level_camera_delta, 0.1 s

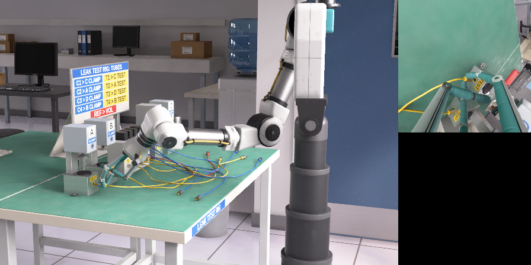R -301 529 1897, -61 76 22, -71 -65 26, 37, tips 0 53 154, 10 3 199, -11 4 199. Base. Camera 562, 0 18 98, 100 0 0

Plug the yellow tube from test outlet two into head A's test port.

R494499502500500500485t500500500i493499498m508499498
